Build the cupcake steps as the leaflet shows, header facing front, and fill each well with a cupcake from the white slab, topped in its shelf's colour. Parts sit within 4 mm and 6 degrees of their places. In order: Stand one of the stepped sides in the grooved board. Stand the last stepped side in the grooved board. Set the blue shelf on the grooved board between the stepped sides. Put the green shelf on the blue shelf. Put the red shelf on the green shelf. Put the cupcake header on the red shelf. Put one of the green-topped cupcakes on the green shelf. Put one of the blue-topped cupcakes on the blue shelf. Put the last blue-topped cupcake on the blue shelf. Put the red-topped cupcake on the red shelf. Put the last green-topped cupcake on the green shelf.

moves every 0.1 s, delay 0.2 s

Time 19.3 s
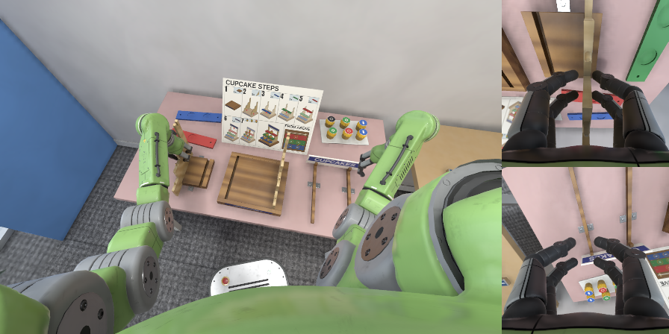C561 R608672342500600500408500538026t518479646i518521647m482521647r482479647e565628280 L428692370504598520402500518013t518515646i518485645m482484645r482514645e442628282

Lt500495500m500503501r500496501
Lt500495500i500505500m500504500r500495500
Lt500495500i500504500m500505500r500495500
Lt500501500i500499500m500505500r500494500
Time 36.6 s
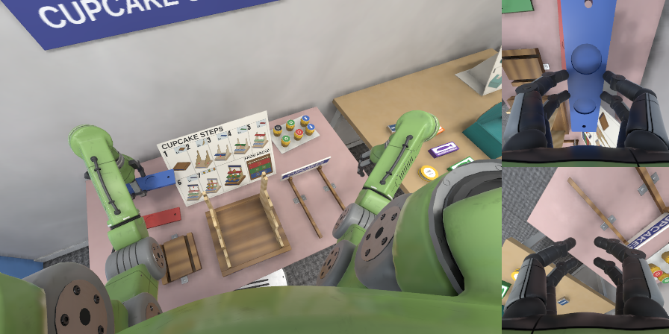C561 R608672342500600500408500538026t518479646i518521647m482521647r482479647e565628280 L411665326499600500470499596049t519533646i518468646m482468646r482533646e441628260

L549478509499505498500
L550481509500505498500
L551483509500506499500
L551485507500506499500
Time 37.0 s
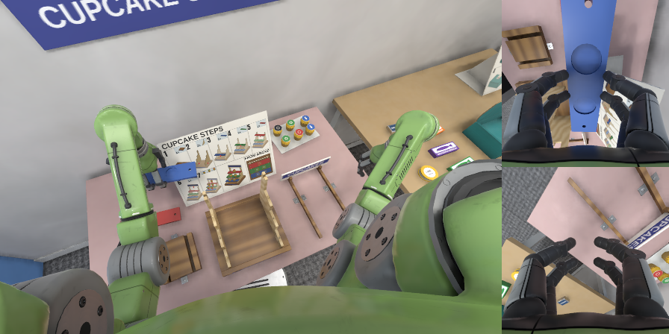C561 R608672342500600500408500538026t518479646i518521647m482521647r482479647e565628280 L434654331499600500480500598049t519533646i518468646m482468646r482533646e447620260

L552487506500505499500
L553489504500505499500
L553491501500505499500
L553494499500505499500
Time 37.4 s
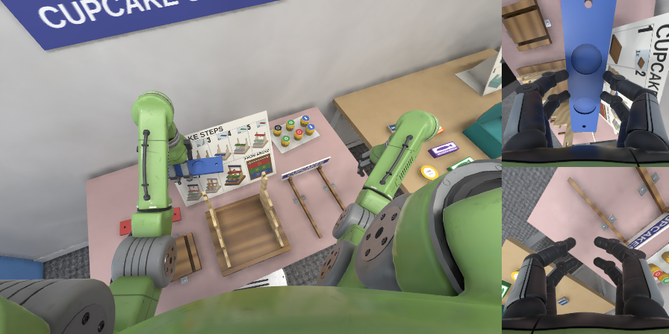C561 R608672342500600500408500538026t518479646i518521647m482521647r482479647e565628280 L454649334499600500487500599049t519533646i518468646m482468646r482533646e452614262

L553496496500505499500
L552497492500505499500
L552499487500505499500
Re500501501 L551500484500505498500e512486495
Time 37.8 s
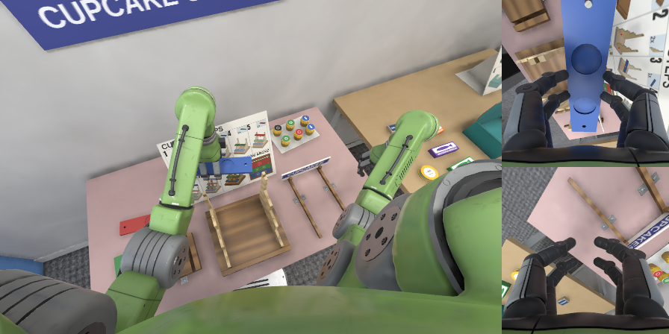C561 R608672342500600500408500538026t518479646i518521647m482521647r482479647e565628280 L478647333499600500494500600049t519533646i518468646m482468646r482533646e458611263

L549501481500505498500
L547502478500505499500
L547503475500504499500
L547501474500504499500
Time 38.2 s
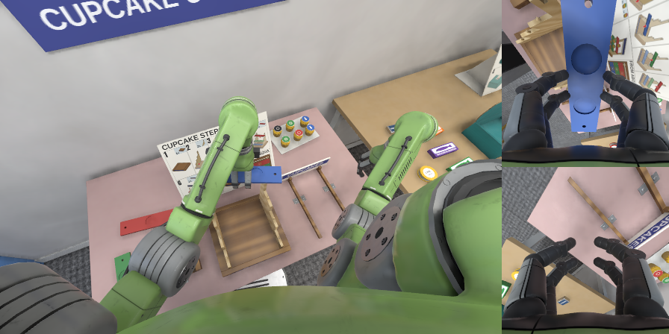C561 R608673342500600500408500538026t518479646i518521647m482521647r482479647e565629280 L502649324499600500503500600049t519533646i518468646m482468646r482533646e464608261

L545498474
L542495476500502499500
L533493482
L523493489
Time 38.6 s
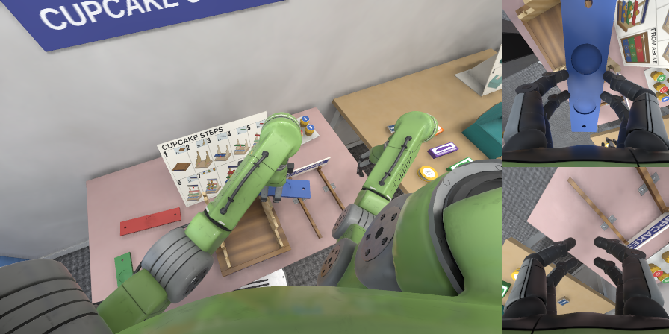C561 R608673342500600500408500538026t518479646i518521647m482521647r482479647e565629280 L520649315499600500506500600049t519533646i518468646m482468646r482533646e470606259

L511495495
hold
hold
hold
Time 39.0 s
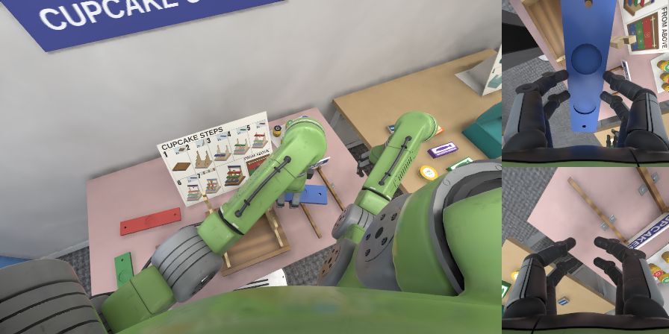C561 R607673342500600500408500538026t518479646i518521647m482521647r482479647e565629280 L526647312500600500506500600049t519533646i518468646m482468646r482533646e473604260

hold
hold
B497500504
B489500515
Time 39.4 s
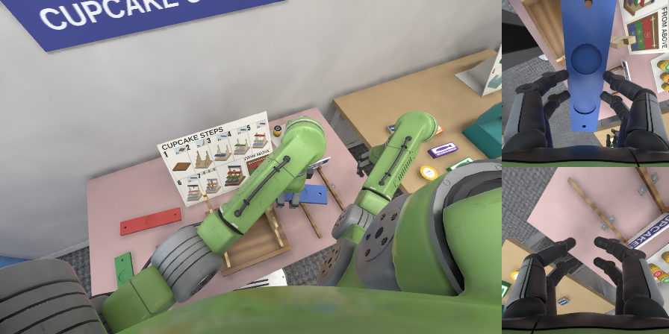C561 R608673342500600500408500538026t518479646i518521647m482521647r482479647e565629280 L526647312500600500506500600049t519533646i518468646m482468646r482533646e473605260

B477500530
B466500545
B457499557
L499497493 B451498564
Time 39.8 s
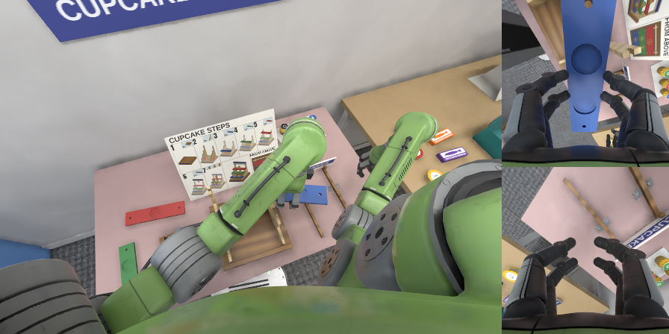C561 R607674340500600499408500538026t518479646i518521647m482521647r482479647e565629277 L526647311500600499506501600049t519533646i518468646m482468646r482533646e473604256

B448498568
B449498568
B454499563
B461499554
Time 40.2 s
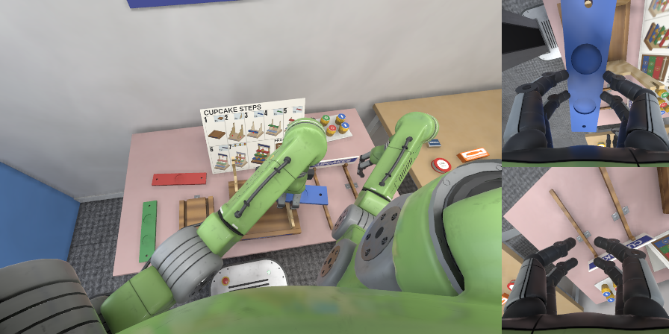C561 R608672342500600500408500538026t518479646i518521647m482521647r482479647e566629282 L527647313500600500507500600049t519533646i518468646m482468646r482533646e474604261

B469499542
B480500527
B492500511
hold
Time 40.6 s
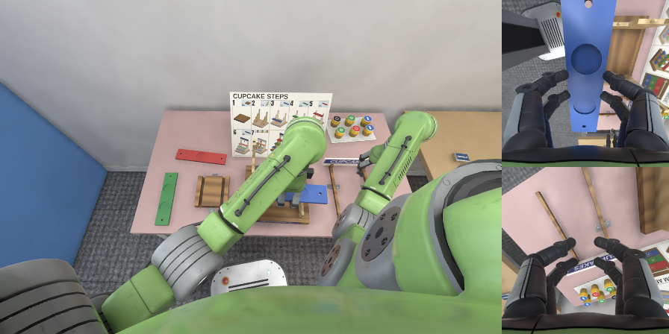C561 R608673343500600500408500538026t518479646i518521647m482521647r482479647e565629282 L527647313500600500506500600049t519533646i518468646m482468646r482533646e473605262

hold
hold
hold
hold
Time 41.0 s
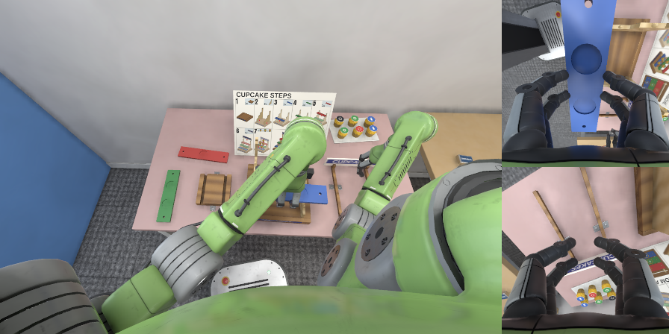C561 R608673342500600500408500538026t518479646i518521647m482521647r482479647e565629279 L527647312500600500506500600049t519533646i518468646m482468646r482533646e473604259

hold
hold
hold
hold
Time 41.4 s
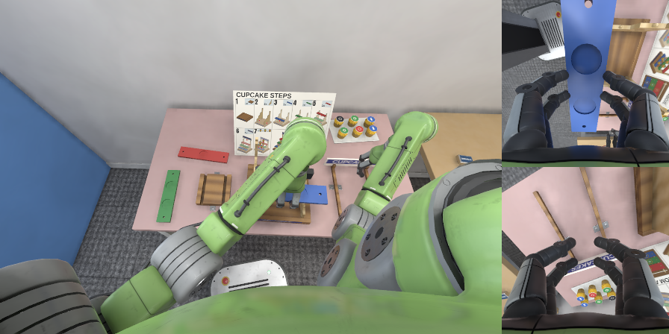C561 R608673342500600500408500538026t518479646i518521647m482521647r482479647e565629281 L527647312500600500507500600049t519533646i518468646m482468646r482533646e473605260

L499509500
L500521499
L500534496
L500544494
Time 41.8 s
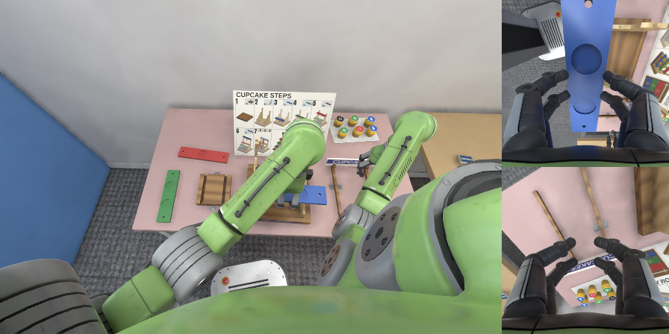C561 R607673342500600500408500538026t518479646i518521647m482521647r482479647e565629280 L527652312500600500507500600049t519533646i518468646m482468646r482533646e473607259

L500550493
L500551494
L500551498
L501550504501499499500
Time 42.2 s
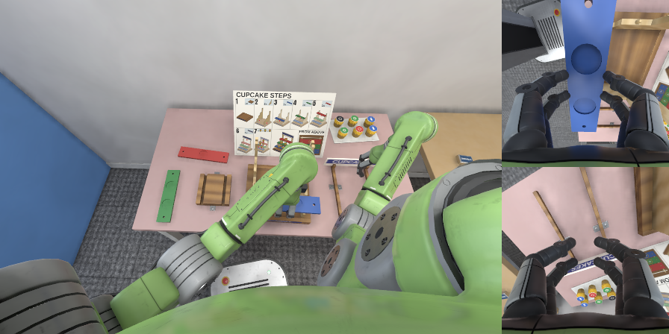C561 R608673342500600500408500538026t518479646i518521647m482521647r482479647e565629280 L527673311499600499506501600049t519533646i518468646m482468646r482533646e472617258

L502544514
L502537521
L501524521
L500514517
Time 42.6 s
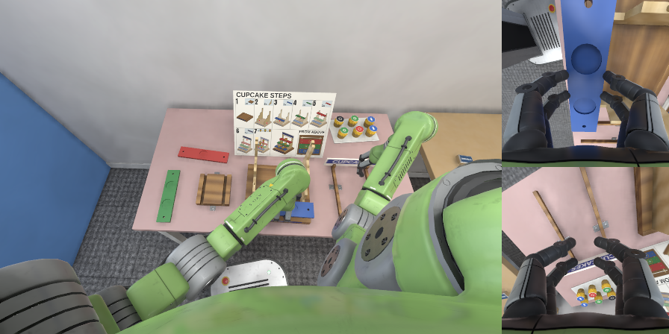C561 R608673342500600500408500538026t518479646i518521647m482521647r482479647e565629280 L528693316499600499506501600049t519533646i518468646m482468646r482533646e474623262

L500506509
L499501502
hold
hold
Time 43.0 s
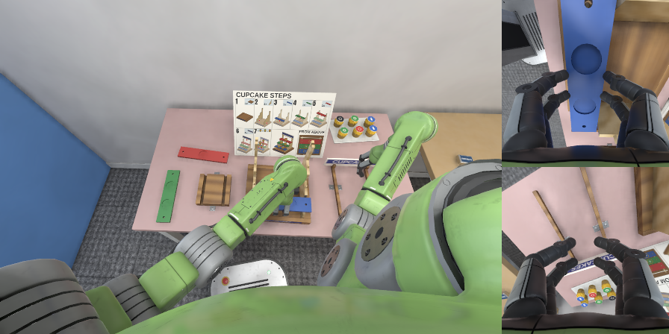C561 R607673342500600500408500538026t518479646i518521647m482521647r482479647e565629280 L528697321500600500506500600049t519533646i518468646m482468646r482533646e476623265

hold
hold
hold
L499501498
L498503498499500501500
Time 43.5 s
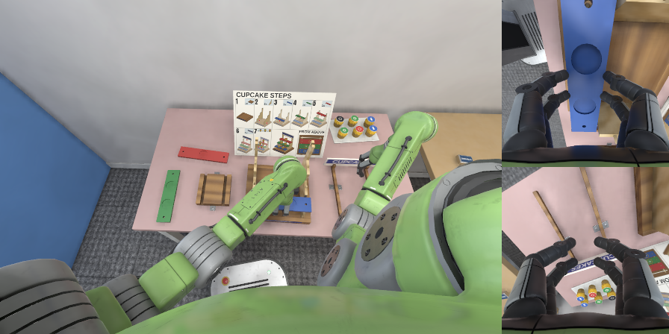C561 R607673342500600500408500538026t518479646i518521647m482521647r482479647e565629280 L528697321500600500506500600049t519533646i518468646m482468646r482533646e476623265

L498505498
L499506499
L499507499
L499507499
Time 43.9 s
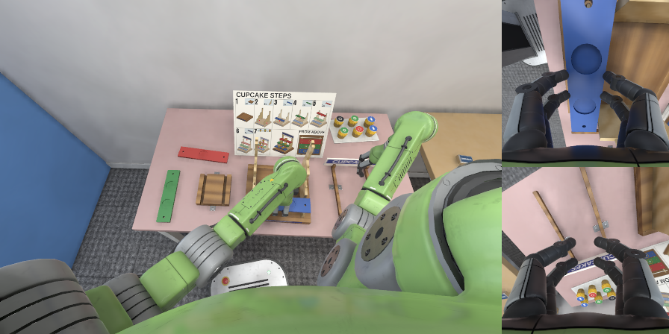C561 R607673342500600500408500538026t518479646i518521647m482521647r482479647e565629280 L528699321499600499506501600049t519533646i518468646m482468646r482533646e476624265

L499505499
L499503499
hold
hold
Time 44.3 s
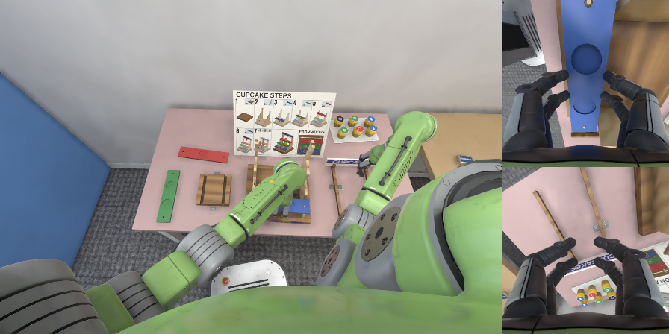C561 R607673342500600500408500538026t518479646i518521647m482521647r482479647e565629280 L528702321499600499506501600049t519533646i518468646m482468646r482533646e477624265

Lt500480495i500530491m500530491r500471492
Lt500499500i500501500m500501500r500499500
Lt500501500i500499500m500499500r500501500
Lt500501500i500499500m500499500r500501500
Lt500501500i500499500m500499500r500501500
Lt500502500i500498500m500498500r500501500
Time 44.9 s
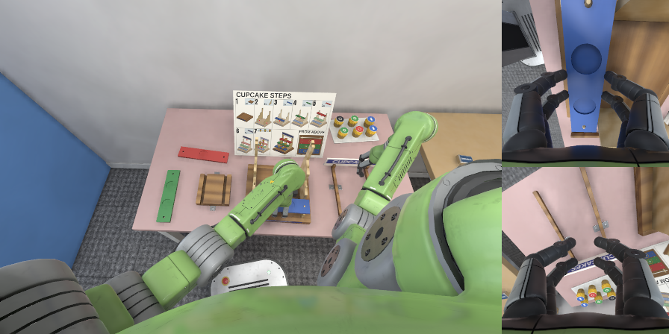C561 R607673342500600500408500538026t518479646i518521647m482521647r482479647e565629280 L528702321499600499506501600054t519535646i518465646m482465646r482535646e477624265

Lt500503500i500497500m500497500r500503500
hold
Lt500501500i500498500m500498500
hold
L500494499t500505500i500494500m500494500r500505500
L500485499t500506500r500506500
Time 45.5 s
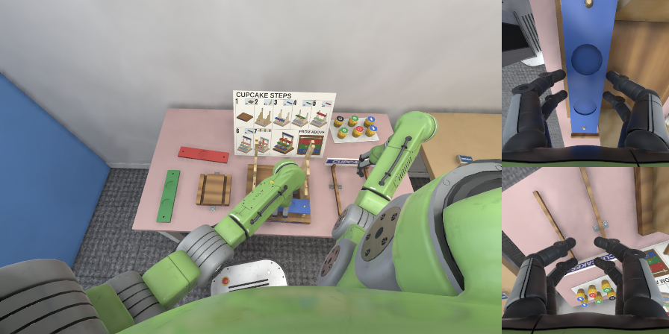C561 R607673342500600500408500538026t518479646i518521647m482521647r482479647e565629280 L528702321499600499506501600060t519538646i518462646m482462646r482538646e477624265

L493476499500496500500
L483467498500490500500
L471465498500486500500
L460470498500484500500
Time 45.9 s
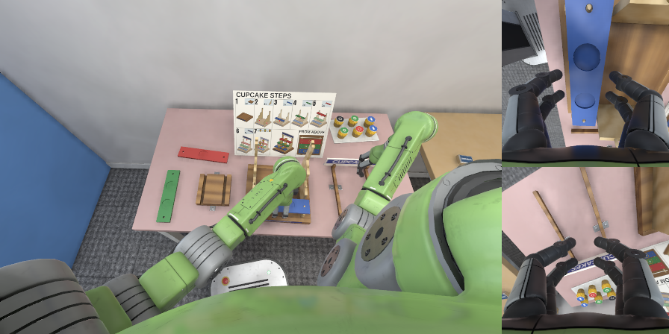C561 R607673342500600500408500538026t518479646i518521647m482521647r482479647e565629280 L524692320500600500499500600070t519544646i518457646m482457646r482543646e473623263

L453476499500483500500
L450482501499482501500
L449488502499482501500
L449493504499481501500
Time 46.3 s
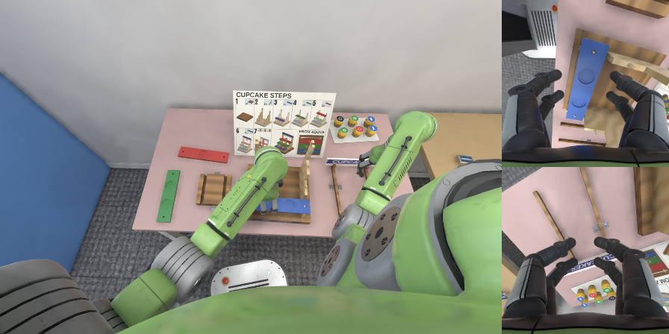C561 R608673342500600500408500538026t518479646i518521647m482521647r482479647e565629281 L506681321500600500474500596071t519544646i518457646m482457646r482544646e463621256

L449498505500481501500
L450501505500482501500
L451504506500482501500
L452507507500481501500
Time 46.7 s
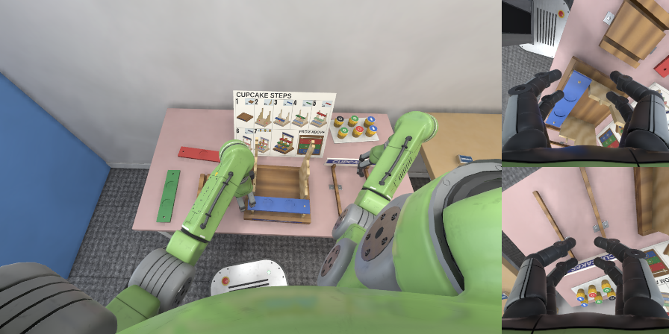C561 R608673342500600500408500538026t518479646i518521647m482521647r482479647e565629280 L487680322500600500451500587071t519544646i518457646m482457646r482544646e456621251

L452510508500481501500
L454511508500482501500
L455513509500482501500
L454515509500482501500
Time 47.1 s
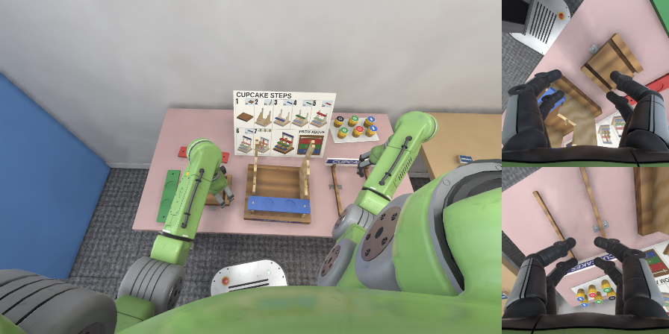C561 R608673342500600500408500538026t518479646i518521647m482521647r482479647e565629281 L466683326501600499429501570071t519544646i518457646m482457646r482544646e453622250

L454516510501481500500
L454517509501481501500
L454518509501482501500
L454520510501482501500
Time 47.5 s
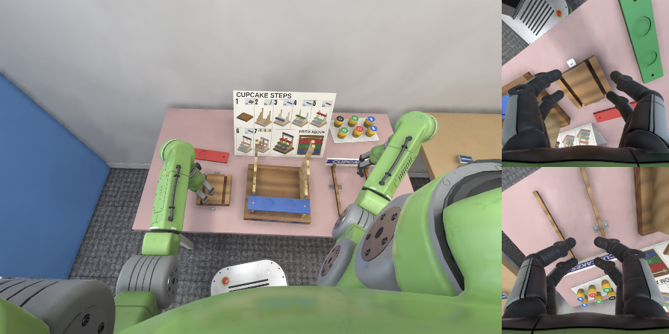C561 R608673342500600500408500538026t518479646i518521647m482521647r482479647e565629280 L447690330501600499412502547071t519544646i518457646m482457646r482544646e450624254

L453522510501482501500
L453523510501482501500
L456524509501483501500
L461525507501486501500
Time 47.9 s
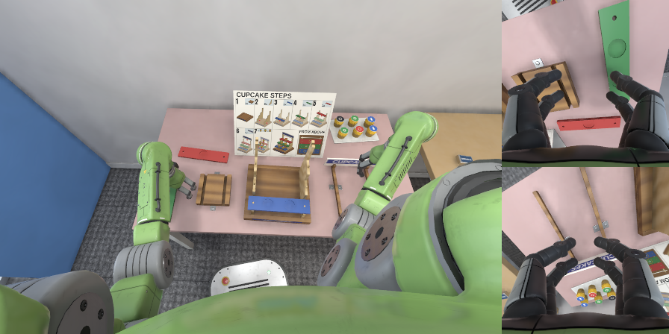C561 R608673342500600500408500538026t518479646i518521647m482521647r482479647e565629280 L427699334501600499402501522071t519544646i518457646m482457646r482544646e444625262

L472523505501489501500
L486519502501494501500
L495513500501497501500
L499505500
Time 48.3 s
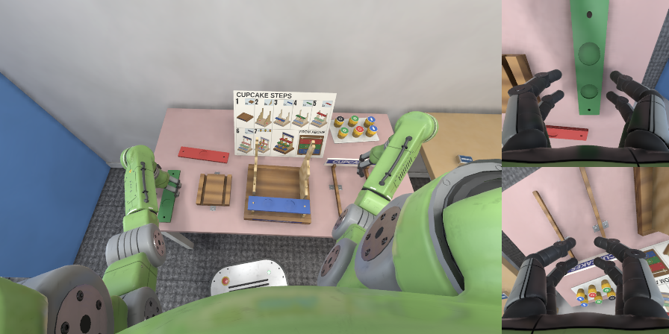C561 R608673342500600500408500538026t518479646i518521647m482521647r482479647e566629280 L412711337501600499400501502071t519544646i518457646m482457646r482544646e439626268

L500501499500500501500
hold
hold
hold
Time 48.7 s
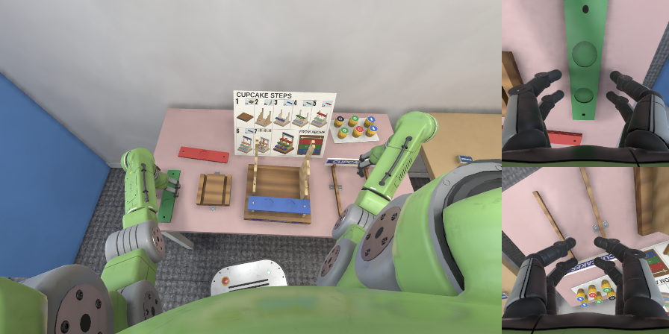C561 R608673342500600500408500538026t518479646i518521647m482521647r482479647e565629280 L412712337500600499400500501071t519544646i518457646m482457646r482544646e439626269

L502506499
L503514499t500497500i500503500m500503500r500497500
L502517498t500495500i500507500m500507500r500493500
L500515499t500486499i500520498m500520498r500480498
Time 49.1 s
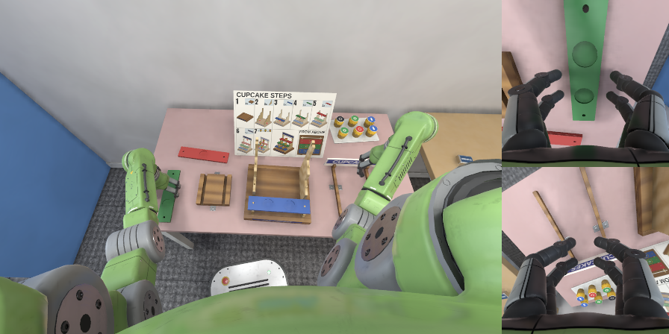C561 R608673342500600500408500538026t518479646i518521647m482521647r482479647e565629280 L412715337500600499400500501070t519543646i518457646m482457646r482543646e439627270

L500509499t500497500i500504500m500504500r500496500
Lt500503501i500495501m500495501r500504501
Li500492501m500492501r500506501
Lt500497501i500502501m500502501r500501501
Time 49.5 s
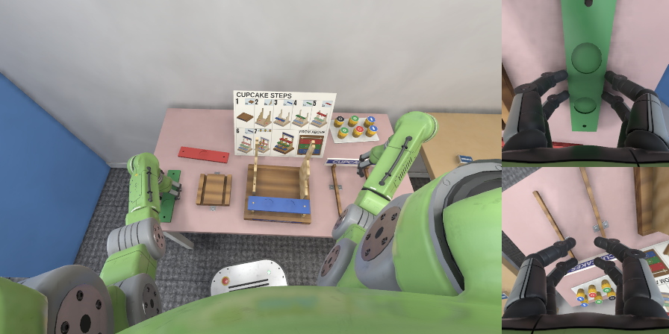C561 R608673342500600500408500538026t518479646i518521647m482521647r482479647e565629280 L413720337500600499400500501055t519537646i518465646m482465646r482536646e438628271

Lt500495500i500505500m500505500
Lt500495500i500505500m500505500
Lt500494500i500505500m500505500
Lt500499500i500505500m500501500
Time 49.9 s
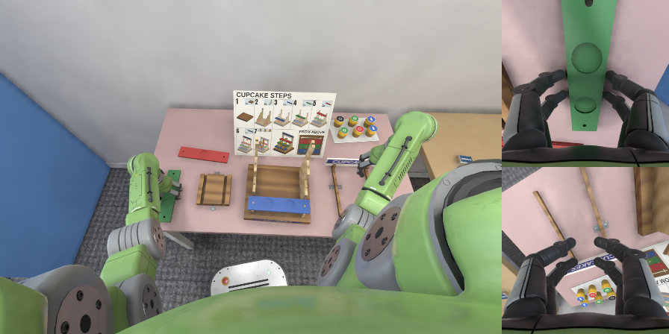C561 R608673342500600500408500538026t518479646i518521647m482521647r482479647e565629280 L412719337500600500400500501054t519535647i518465647m482465647r482538647e438628271

Lt500493498i500510498m500510498r500490498
Lt500478493i500532490m500532490r500468491
Lt500464486i500548478m500548478r500452480
L499500498t500461483i500552473m500552473r500450476
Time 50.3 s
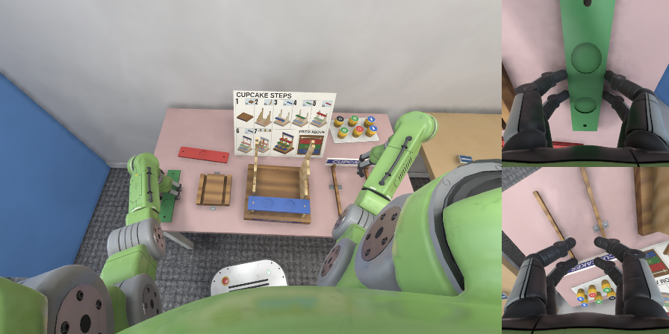C561 R608673342500600500408500538026t518479646i518521647m482521647r482479647e565629280 L413719337500600500400500501050t519533646i518467646m482467646r482534646e438628271

L499497498
L499492499
L500485500i500552473
L500482499
